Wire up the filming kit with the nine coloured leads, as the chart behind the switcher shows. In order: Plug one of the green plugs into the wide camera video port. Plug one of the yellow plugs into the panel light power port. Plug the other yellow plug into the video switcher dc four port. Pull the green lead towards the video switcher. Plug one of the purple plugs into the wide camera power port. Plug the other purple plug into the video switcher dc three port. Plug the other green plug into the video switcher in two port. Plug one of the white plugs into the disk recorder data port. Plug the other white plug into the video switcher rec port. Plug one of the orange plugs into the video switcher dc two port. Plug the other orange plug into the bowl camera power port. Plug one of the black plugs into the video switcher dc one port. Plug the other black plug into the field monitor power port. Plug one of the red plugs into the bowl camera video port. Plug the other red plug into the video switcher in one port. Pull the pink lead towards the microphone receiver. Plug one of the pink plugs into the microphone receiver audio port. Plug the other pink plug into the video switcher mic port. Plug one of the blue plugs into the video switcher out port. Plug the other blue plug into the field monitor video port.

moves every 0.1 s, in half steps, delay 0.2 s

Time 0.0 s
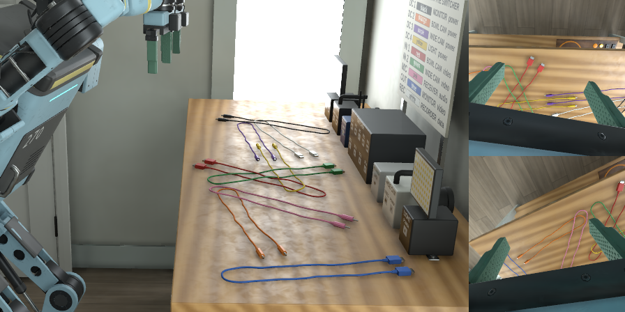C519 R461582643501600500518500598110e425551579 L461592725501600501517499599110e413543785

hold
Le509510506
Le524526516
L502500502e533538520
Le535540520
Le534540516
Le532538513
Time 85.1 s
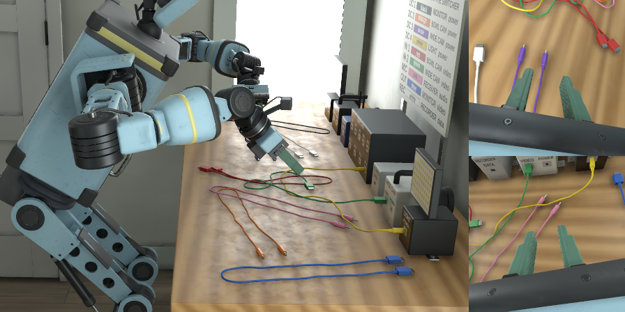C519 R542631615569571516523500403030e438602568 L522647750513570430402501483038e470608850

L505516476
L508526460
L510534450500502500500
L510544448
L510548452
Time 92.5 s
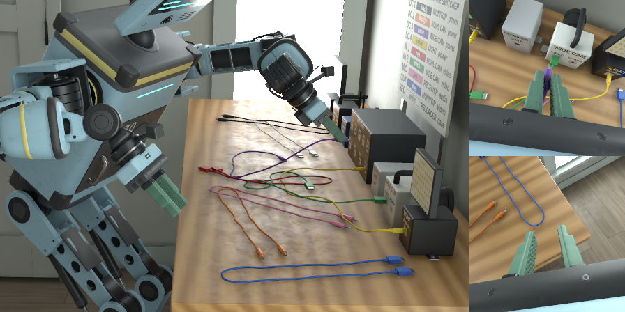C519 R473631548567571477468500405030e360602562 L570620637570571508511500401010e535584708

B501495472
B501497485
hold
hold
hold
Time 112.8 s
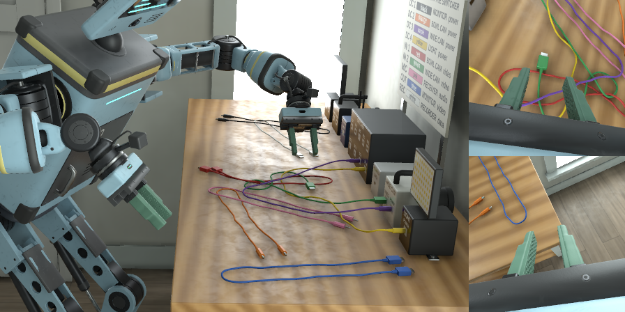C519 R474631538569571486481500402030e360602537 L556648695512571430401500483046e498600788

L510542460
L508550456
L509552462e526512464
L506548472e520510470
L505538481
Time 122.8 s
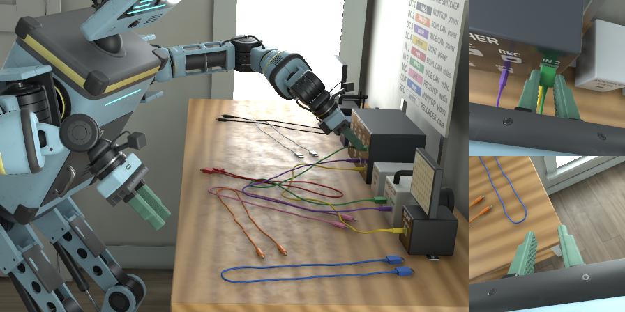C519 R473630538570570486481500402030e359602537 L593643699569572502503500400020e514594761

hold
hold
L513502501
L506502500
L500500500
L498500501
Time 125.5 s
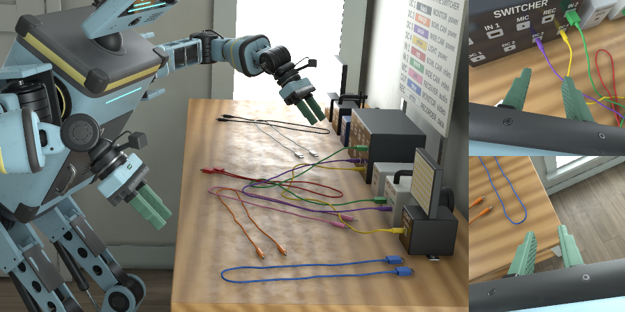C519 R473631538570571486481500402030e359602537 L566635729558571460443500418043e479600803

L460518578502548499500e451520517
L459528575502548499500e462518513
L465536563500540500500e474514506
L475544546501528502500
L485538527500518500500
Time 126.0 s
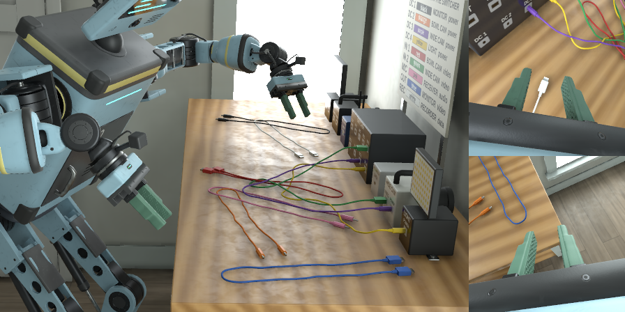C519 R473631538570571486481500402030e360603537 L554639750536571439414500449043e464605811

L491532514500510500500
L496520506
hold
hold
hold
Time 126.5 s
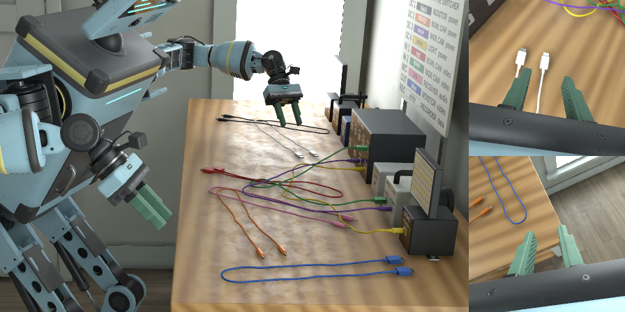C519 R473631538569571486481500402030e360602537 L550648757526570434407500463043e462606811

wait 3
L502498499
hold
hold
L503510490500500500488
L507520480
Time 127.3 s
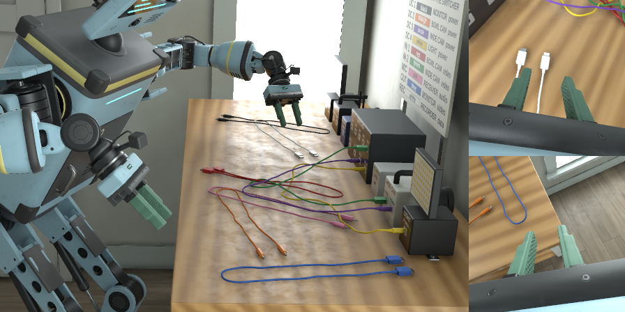C519 R473631538569571486481500402030e360602537 L550648757526571434407500463043e462606811

L513532467
L514542460
L516552459
L515554462
L512550471500498500500
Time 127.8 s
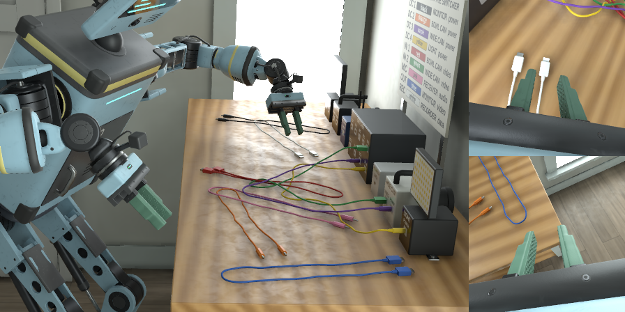C519 R473631538569571486481500402030e360602537 L553655750526571434407500463031e469605809

L507540480
L503528490
L502518495
L501508497
hold
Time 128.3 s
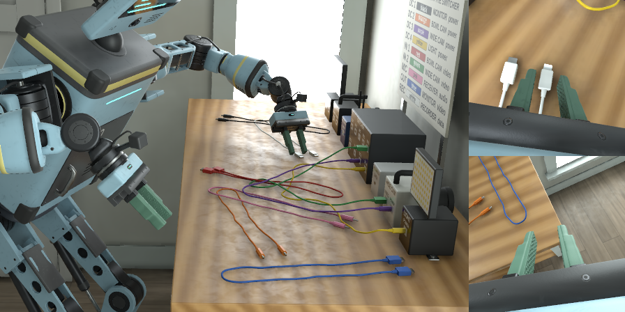C519 R474631538569571486481500402030e360602537 L556666744527571435407500462031e474604806

hold
L501504497500500500469
hold
hold
hold
hold
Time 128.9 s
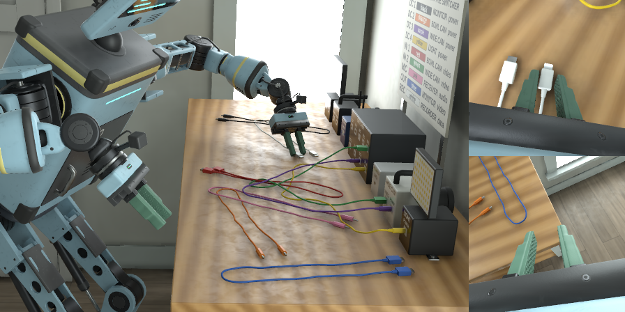C519 R473631538570571486481500402030e360602537 L556666744527571435408500462016e474604806

hold
L497492510
L492478523
L485458538
L482440546
L489416526502492499500
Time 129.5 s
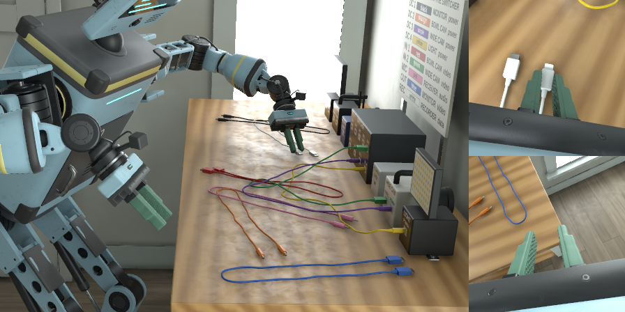C519 R474631538569571486481500402030e360602537 L554662748527571435408500462016e469605808

L497398497503484501500
L509394464501476502500
L517398440500472500500
L520404425499472498500
L522406420497470499500
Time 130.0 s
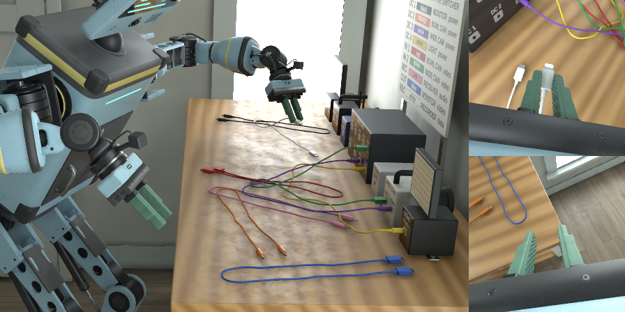C519 R473631538569571486481500402030e360602537 L554637745537572441415500448016e466603810

L527422410498464501500
L528442398498460501500e576466457
L531460389497456499500e585458443
L533476388497454499500e590454430
L531500389498454501500e593452414
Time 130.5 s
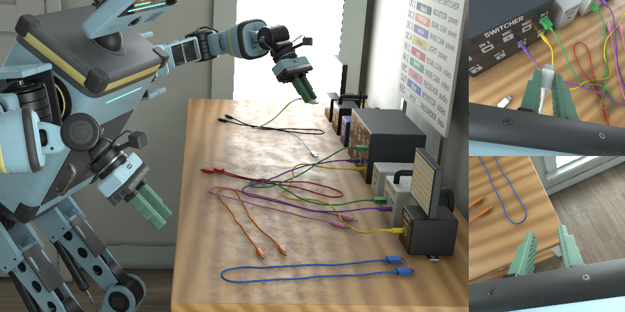C519 R474631538570571486481500402030e359602537 L562618720555571456437500422016e484595800

L528520388498454501500e593462398
L529540389498454501500e590472385
L528556396498456501500
L525570406498460501500
L521582412498464501500
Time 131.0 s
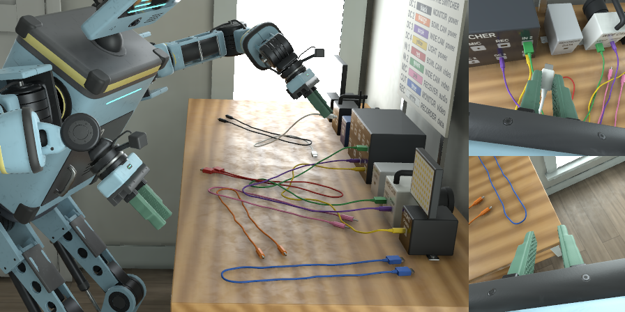C519 R473631538569571486481500402030e360602537 L570622694567571479470500405016e504587779

L521590418498468501500e545528381
L525590428500470500500e532532386
L538582448500478500500e521538408
L548570470498488501500e511540442
L550554491e505532470
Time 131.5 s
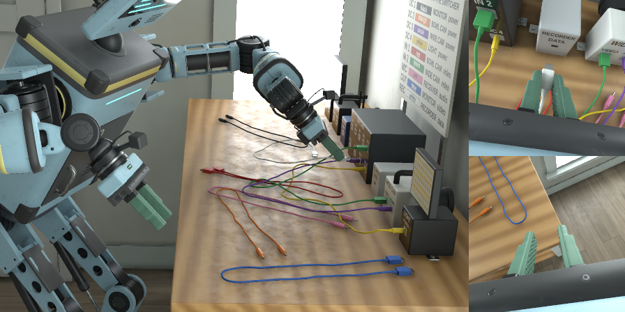C519 R473631538569571486481500402030e360603537 L578644672570571501501501400016e518592746

L545540499e504524477
L533526502500500500500
L522518502
hold
L504500500
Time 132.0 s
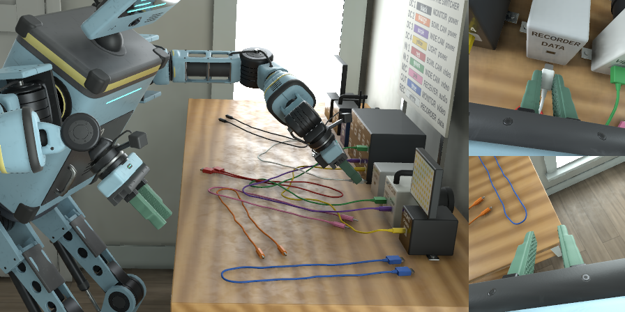C519 R474631538569571486481500402030e360602537 L589656670570571503504500400016e520600736

hold
hold
L508500499
L515502500
L519502499
L517502500499502498500
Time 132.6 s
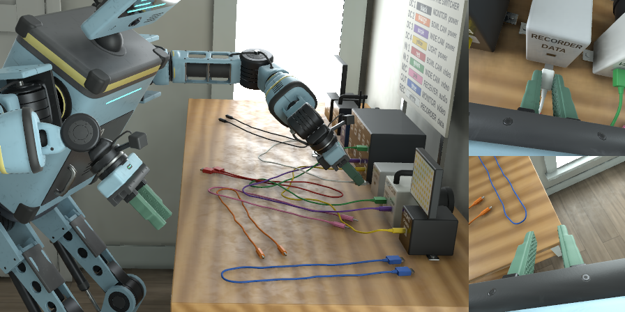C519 R473631538569571486481500402030e360602537 L591656670570571503504500400016e520601735

L518500502
L518500502
hold
L511500500
hold
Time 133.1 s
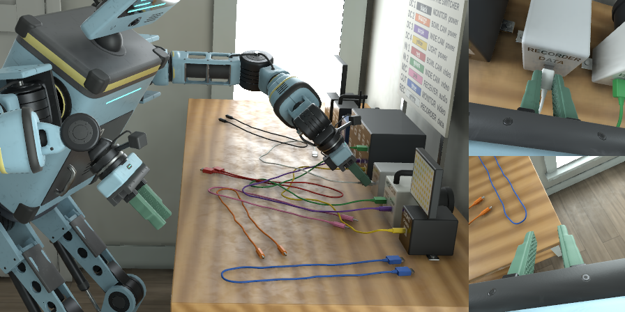C519 R473631538570571486481500402030e359602537 L595657670570571502503500400016e520601734

L509502501499500498500
L509502501
L513502501
L520502501
L523502499
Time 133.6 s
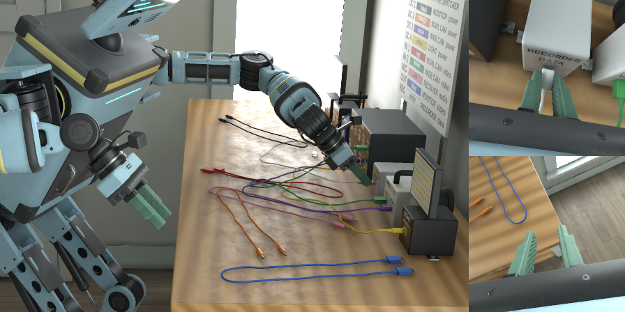C519 R473631538570571486481500402030e359602537 L595657671570571502503500400016e520602734

L526502500
hold
hold
L513502501
L506502500
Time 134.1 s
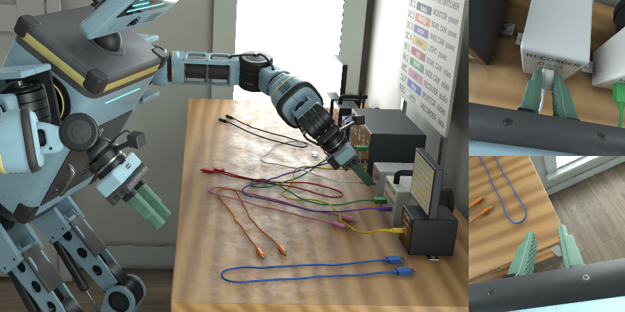C519 R473631538570570486481500402030e359602537 L596656671569572503504500400016e520602733

L502502499
L500502500
L498502501
hold
hold
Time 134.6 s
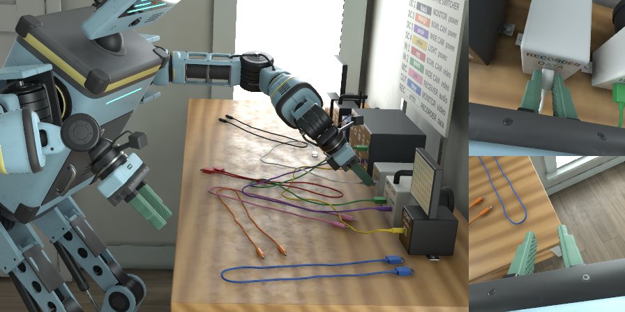C519 R474631538569571486481500402030e360602537 L596657671571571502504500400016e520602733

L497500499
L496500500
hold
hold
L500500500500500500500
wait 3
L498500501500500500512
hold
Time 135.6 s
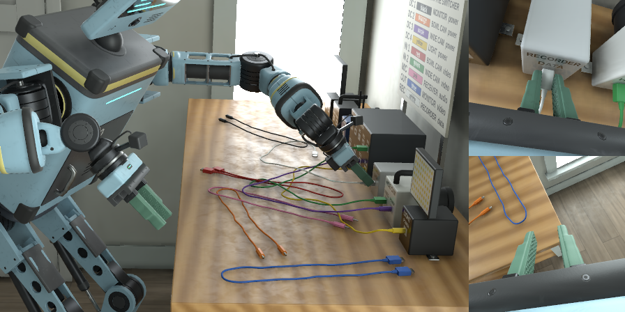C519 R473631538569571486481500402030e359602537 L596657671571570502503500400016e520602734

hold
hold
L500498500
L491490499
L478480500501500502500
L462464502501502502500
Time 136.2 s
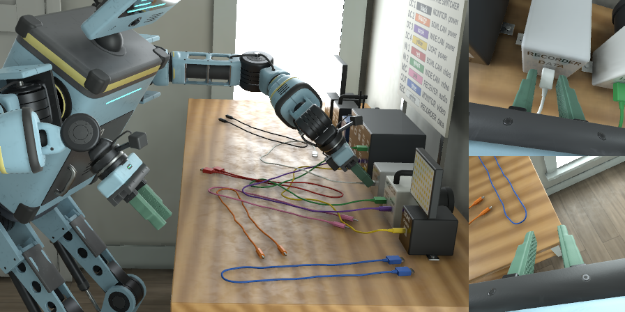C519 R473631538569571486481500402030e359602537 L596657671571570502503500400028e520602734

L452450508500504500515
L453438534500520500500
L461434565500540500500
L471438589500554500500
Re502500499 L476446598500560500500e440482653
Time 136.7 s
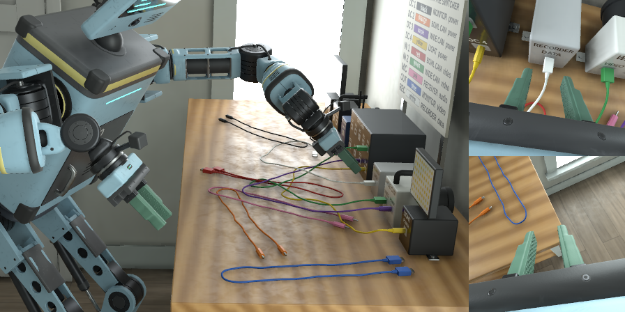C519 R473631538570571487481500402030e359602537 L585644675570571495493500400043e518594751

L485464592500558500500e435488629
L491484585500554500500e436498605
L493496580502550499500e444512582
L493498580500546500500e446514569
L492498576500544500500e455516554
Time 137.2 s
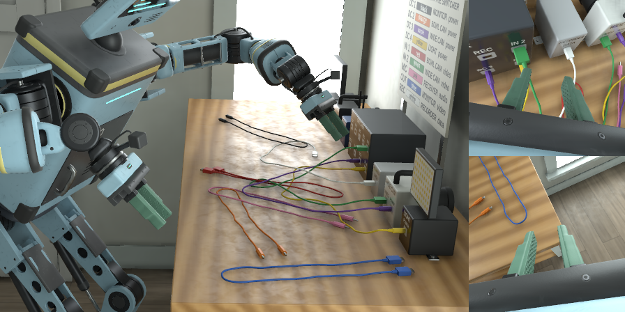C519 R473631538570571486481500402030e359602537 L579635696560571464449500414043e505592779

L491502575502544499500e461520543
L486500574502546499500e466520535
Re500500500 L482502578500548500500e472526528
L479504582500550500500e478528520
L479512592500556500500e490522508
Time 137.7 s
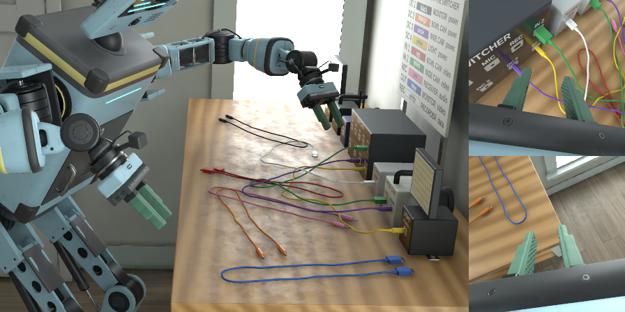C519 R473631538569571486481500402030e359602537 L576635717541571443419500442043e493597793

L480520602500562500500
L485528598500560500500
L488534584500552500500
L493540563500538500500
L496542545500528500500
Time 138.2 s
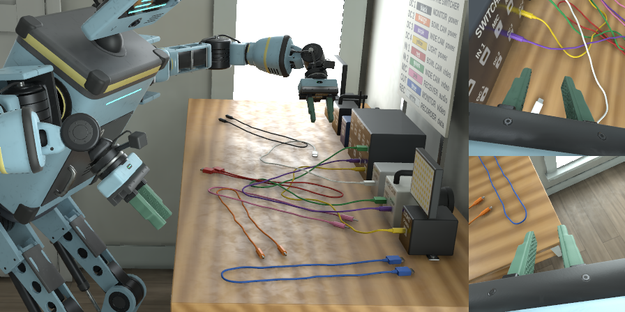C519 R473631538570571486481500402030e359602537 L570639744504570429400500494043e493603793

L498538527503518501500
L499528513503508501500
L500514504
hold
hold
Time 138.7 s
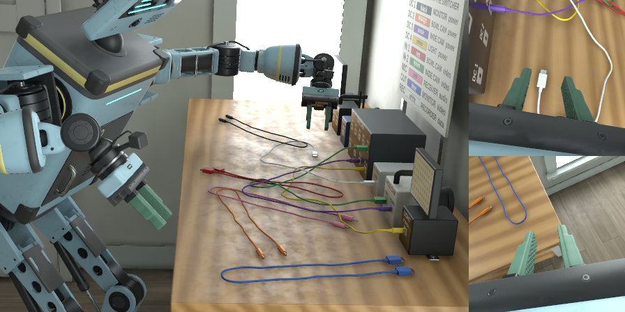C519 R474631538569571486481500402030e360602537 L569648753491571430401500512043e498605789

L499516496500500500488
L499534492
L499554486
L497564482500498500500
L497564482
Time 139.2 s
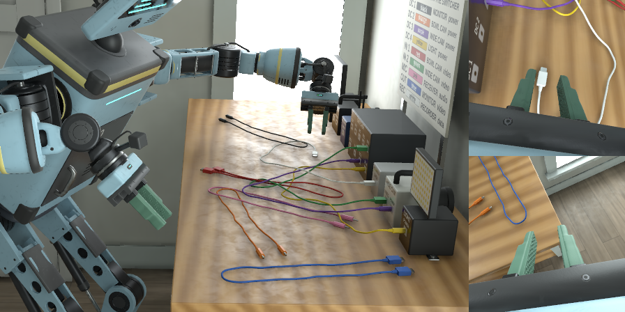C519 R473631538569571486481500402030e360602537 L569651753491571430401500512031e498607789

L499550486
L498534490
L498520494
L499512498
L499512498500500500469
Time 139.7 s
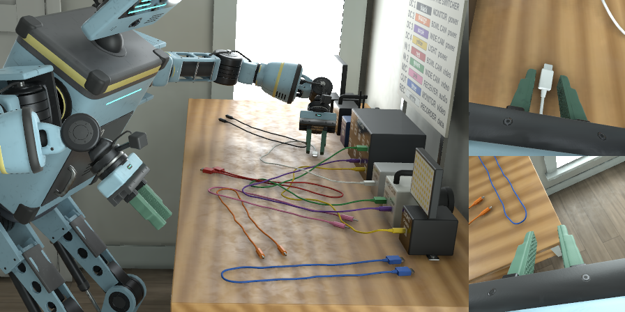C519 R473631538569571486481500402030e360602537 L568665749492571430401500511030e498612788

hold
hold
hold
hold
hold
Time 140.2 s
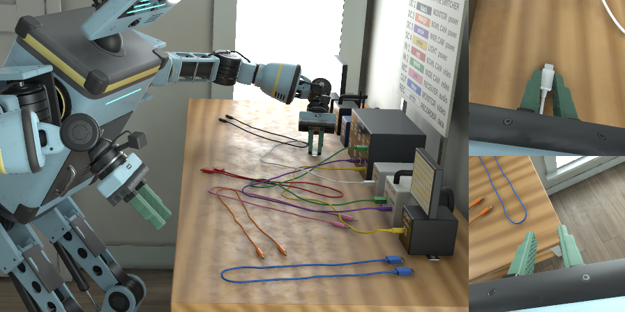C519 R473631538570571486481500402030e360602537 L568665749493570429401501511016e498612788

L499494498
L501474497
L501442497
L500416496502496499500e493464514
L503390486502480499500
L506378472500464500500
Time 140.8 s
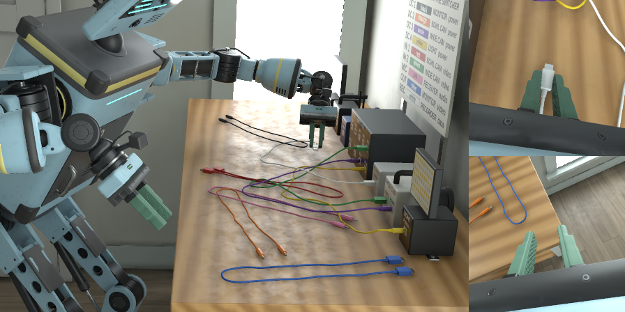C519 R474631538569571486481500402030e359602537 L568655748493571430401500510016e497607790

L508372460500452500500
L509378453500444500500
L510402449500436500500
L510432449498434501500
L509458451497434499500
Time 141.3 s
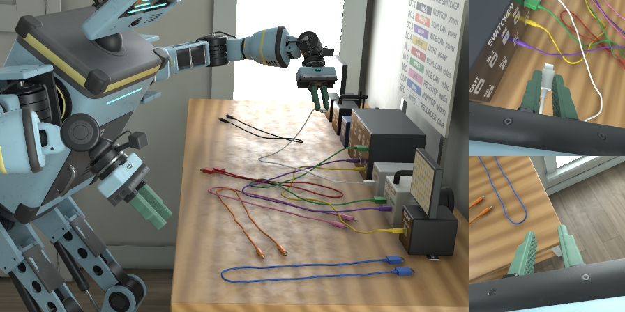C519 R473631538569571486481500402030e360602537 L571624737524571434406500466016e487599798

L508480454498436501500
L508494456498438501500
L506510457498440501500
L506522457500440500500e526492474
L505532459500440500500e540490465
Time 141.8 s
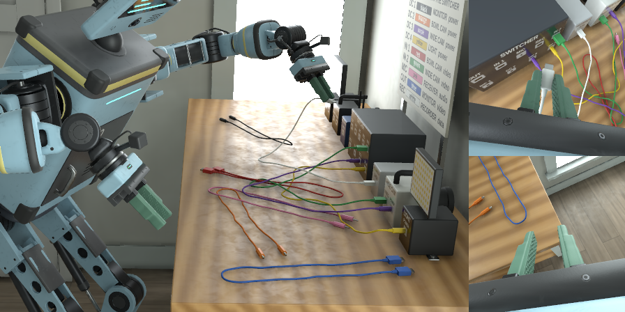C519 R473631538569571486481500402030e360602537 L573619726554571455436500423016e486598799

Re500498500 L505540459498436501500e555504450
L506552457497430499500e569524430
L521560461497440499500e566530427
L538564470497454499500
L548558485498474501500
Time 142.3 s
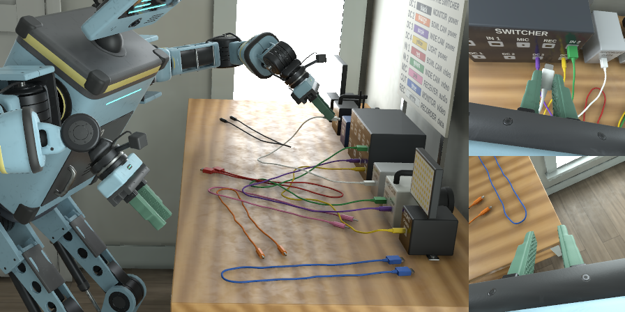C519 R473631538569571486481500402030e359602537 L576631714571571495493500400016e502601783

L548550496500490500500
L539532500500498500500
L526520500
L513510501
L504504500
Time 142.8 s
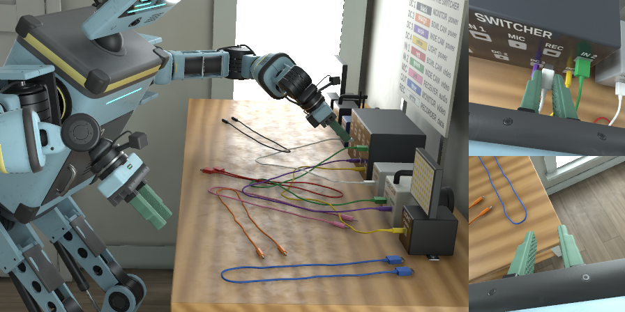C519 R474631538569571486481500402030e359602537 L586642712571571504505500400016e508605775

hold
L500500500
hold
L504500500
L511500500500502500500
L514502499
L517502500
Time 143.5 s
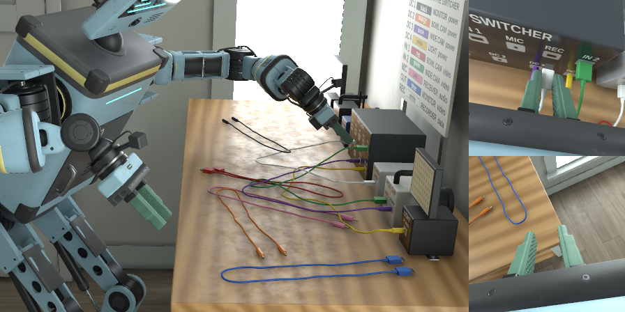C519 R473631538569571486481500402030e359602537 L588643712571571504505500400016e509605774

L519500499
L517500500
L513500499
L509500501500500500500
hold
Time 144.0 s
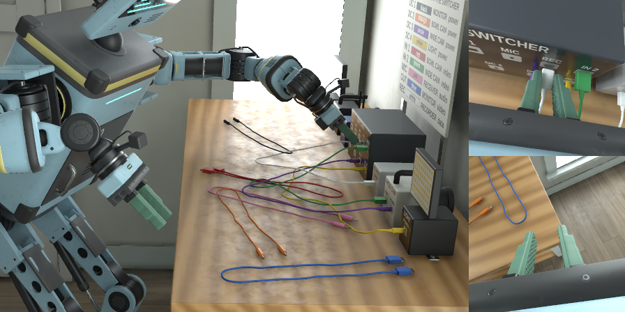C519 R473631538569571486481500402030e359602537 L592643712571571503504500400016e509606772

hold
L511500500
L518500502
L522500500
L524502501
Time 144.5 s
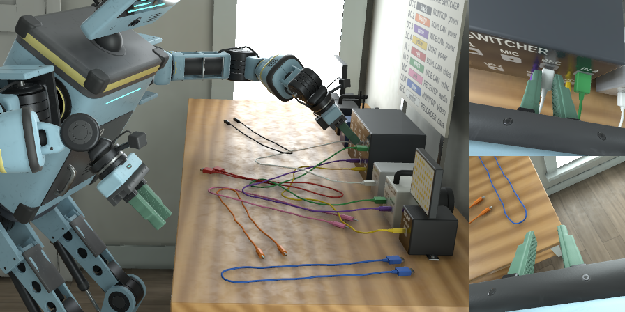C519 R473631538570571486481500402030e359602537 L592643712570572503504500400016e510606772

hold
hold
L512500502
L504500500
L500500500
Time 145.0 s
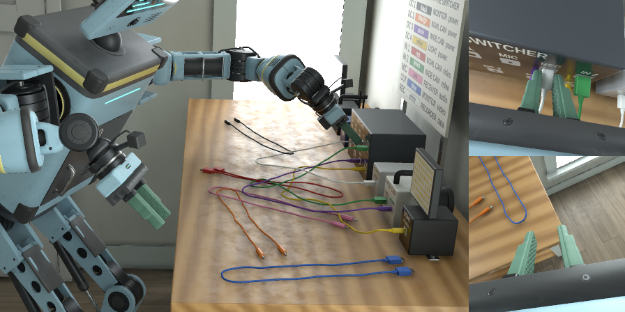C519 R473631538570570486481500402030e359602537 L593643712569572503504500400016e510606771

L496500500
hold
hold
hold
L498500501
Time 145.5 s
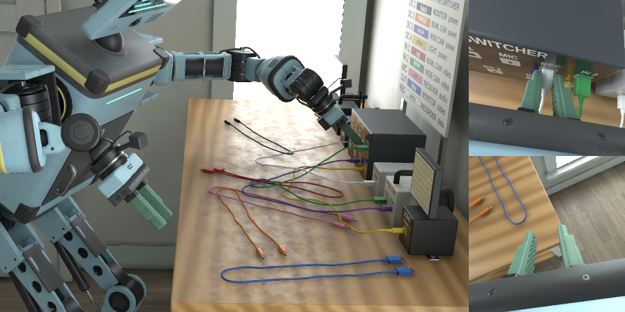C519 R474631538569571486481500402030e359602537 L593643712571571503504500400016e510606772

hold
hold
hold
L500500500
hold
hold
hold
L500500500500500500512
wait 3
L496498501
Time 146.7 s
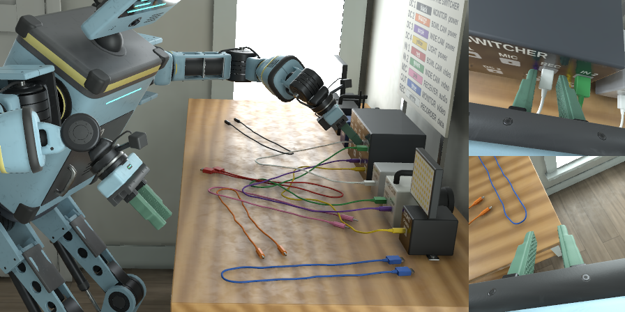C519 R473631538569571486481500402030e359602537 L593643712571571503504500400028e510606772

L486488501
L471474498
L455460494500502500500
L445454481500506500510
L438468447500516500500
L434486410500526500500
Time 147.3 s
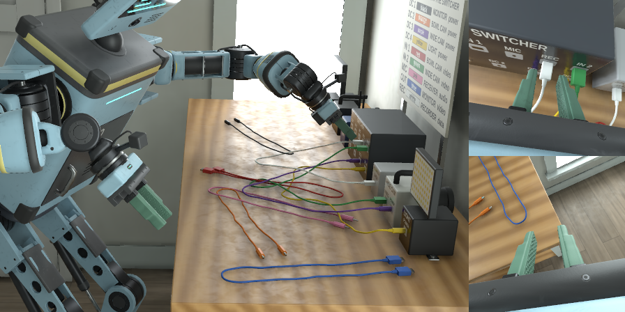C519 R474631538569571486481500402030e359602537 L586637711571571502503500400029e508604775

L437498390500534500500e519496467
L442504385501536502500e523494454
L443504383501536502500e524498452
L443504383500536500500e524502445
L442504385500536500500e523504439
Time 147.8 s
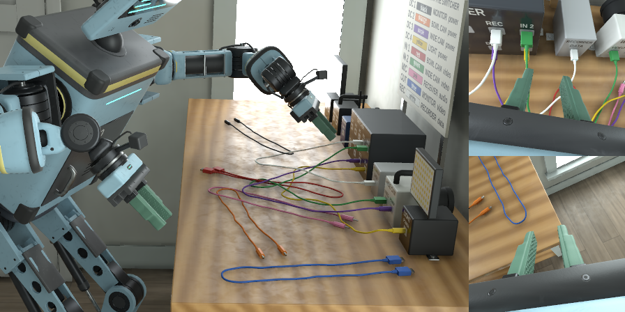C519 R473631538570571486481500402030e359602537 L570634685569571484476500403038e513603765

L441500384498536501500e521502438
L442502385498536501500e519502434
L441498384500536500500e517500429
L440500386500536500500e514502426
L442498385498536501500e510500427
